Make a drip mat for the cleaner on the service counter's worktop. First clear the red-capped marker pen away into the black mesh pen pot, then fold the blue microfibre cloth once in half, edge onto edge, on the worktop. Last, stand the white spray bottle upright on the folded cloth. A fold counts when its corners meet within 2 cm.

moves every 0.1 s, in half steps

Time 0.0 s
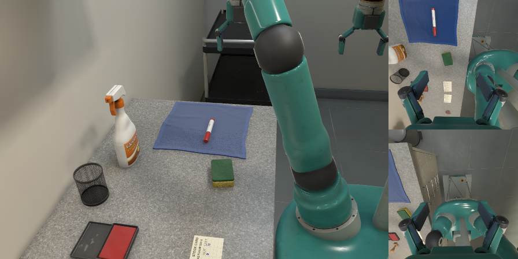C535 R617607493500600500598500480096e650574434 L525589470500600500598500479096e536564407

R500498500 L500498500500500500497
L497506505498500500500
L493518511496500501491
L487536522494500501500
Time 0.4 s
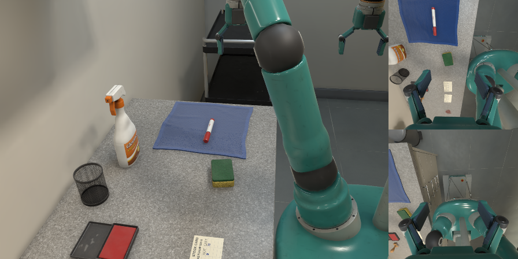C535 R617607493500600500598500480096e650574434 L524592471500600498598500479087e536564408

L482554533490500503491
L477568541486500504500
L474576548486500504489
L473580550486500504500
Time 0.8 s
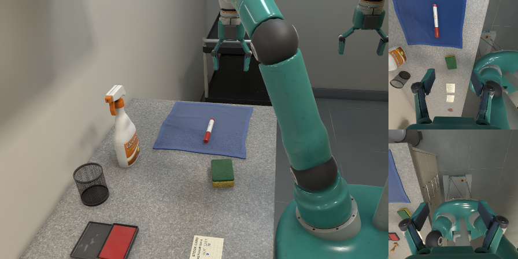C535 R617607493500600500598500480096e650574434 L519608481498599488598500480071e536565417

L473582550484500504489
L473582550484500504500
L473582552486500504489
L473582550486502504500
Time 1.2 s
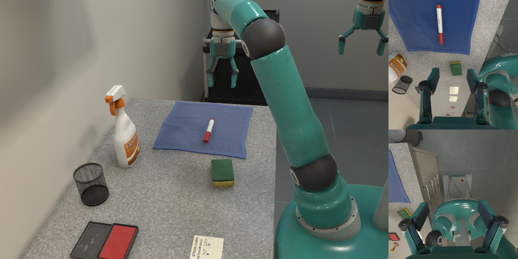C535 R617607493500600500598500480096e650574434 L513627492495597476598500479055e533569433

L473582550486502504489
L473582550486500504500
L473582550484500504491
L474576548486500504500
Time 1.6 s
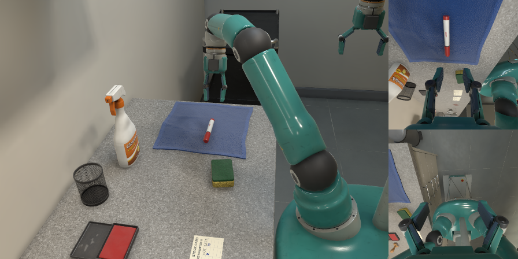C535 R617607493500600500598500480096e650574434 L507645503493593465598499479040e530580452

L478570543488500504497
L482554533490500503500
L485538524492500503500
L492522513
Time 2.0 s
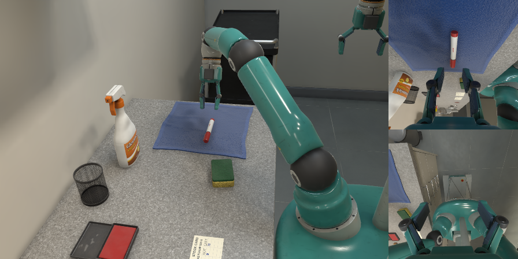C535 R617607493500600500598500480096e650574434 L504656510491590458598500479038e528592465

hold
hold
hold
hold
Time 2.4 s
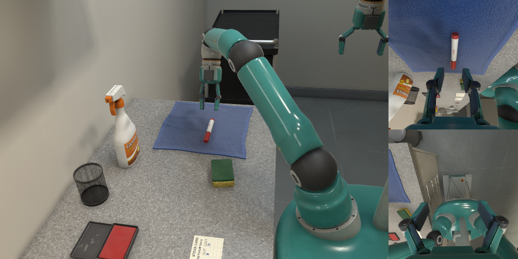C535 R617607493500600500598500480096e650574434 L503657510491591459598500479038e528593466

L500498500
hold
L500496498
hold
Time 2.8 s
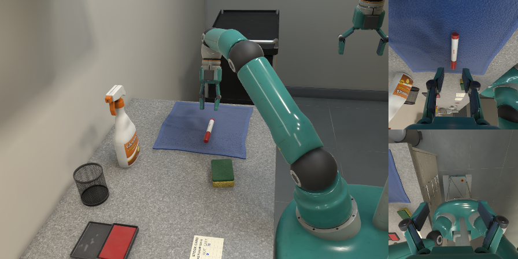C535 R617607493500600500598500480096e650574434 L503657510491591459598500479038e528593466

L500496500
L500496500
hold
L500500500
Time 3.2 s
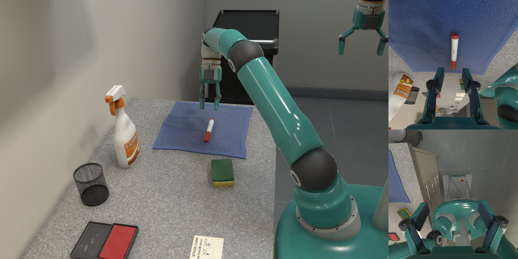C535 R617607493500600500598500480096e650574434 L503656510491591459598500479038e528593466

L500512502
L501528508500500500497
L504544514
L506554517
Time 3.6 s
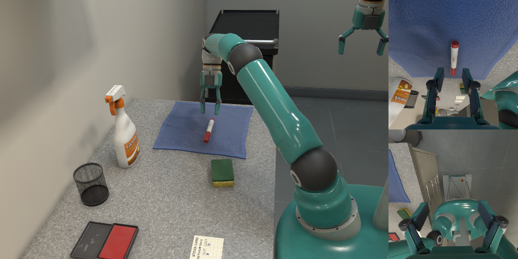C535 R617607493500600500598500480096e650574434 L504664513491591458598500479036e528596468

L506554515
L504548514
L501536510
L501524506
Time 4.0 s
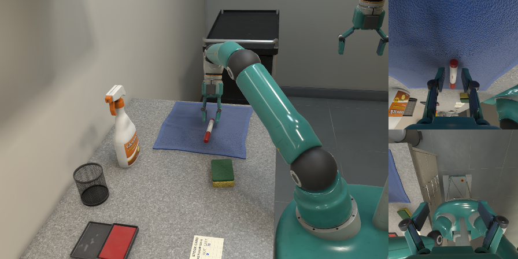C535 R617607493500600500598500480096e650574434 L505674515491591458598500479035e528602472

L500510500
L500500498
hold
L500496500500500500465
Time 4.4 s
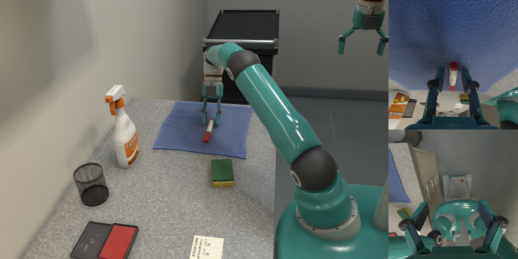C535 R617607493500600500598500480096e650574434 L505675515491591459598500479035e528603472

hold
hold
hold
hold
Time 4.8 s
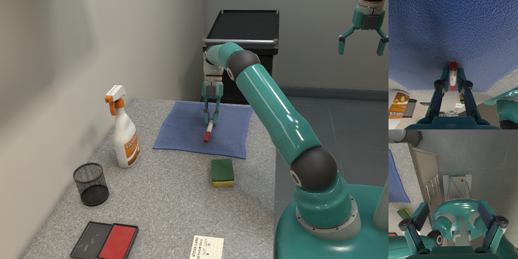C535 R617607493500600500598500480096e650574434 L505675516491591458598500479016e528603473

L500498498
hold
hold
hold
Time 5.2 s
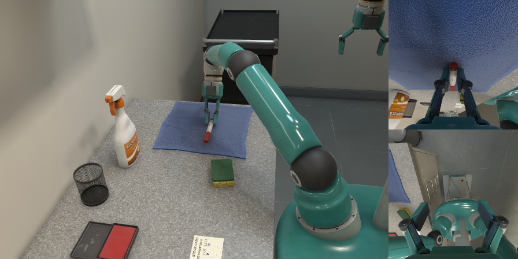C535 R617607493500600500598500480096e650574434 L505675515491591458598500479015e528603472

hold
L500480500502500500500
L500460498504498501500
L495438493508494503500
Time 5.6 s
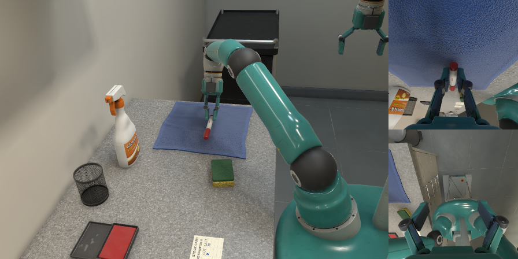C535 R617607493500600500598500480096e650574434 L505670515491591460598501480015e528601471

L489424481512492502500
L475422463519488503500
L460432443525486507500
L450448428527484506500
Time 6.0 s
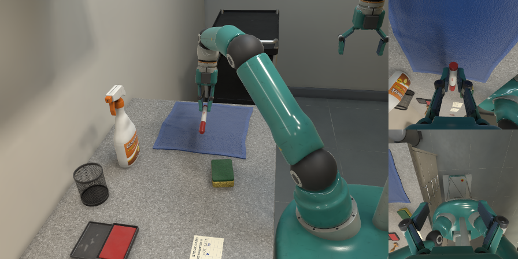C535 R617607493500600500598500480096e650574434 L498655506490596475599507490015e527586457

L444460419527482506500
L442468415529482508500
L442468415529482508500
L440468415529482508500
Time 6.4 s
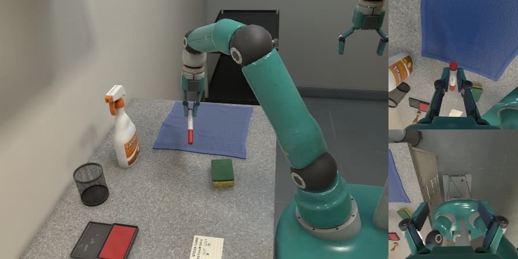C535 R617607493500600500598500480096e650574435 L486648488487599495599513506015e527572433

L436468418529482508500
L434468420527482508500
L431466423527480508500
L429466425529480508500
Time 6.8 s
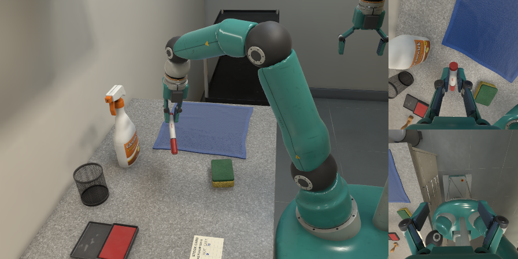C535 R617607493500600500598500480096e650574434 L471642471481597514596515523015e533566417

L425468428529482508500
L422468430528482510500
L420468432528482510500
L418468435529482508500
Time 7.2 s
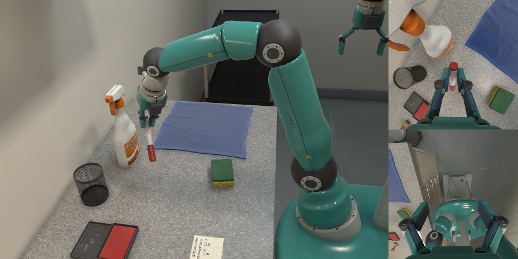C535 R617607493500600500598500480096e650574434 L455635456472590532591514539015e537564414

L415468437529482508500
L413468441529482508500
L411468444529480508500
L412468446529480508500
